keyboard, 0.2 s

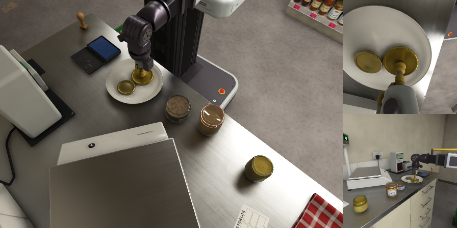R -81 656 525, -1 100 -1, 54 1 84, 40. Camera 1589, 3 87 49, 100 -3 0

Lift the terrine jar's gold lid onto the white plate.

> d4 r28 w5 k2 j1
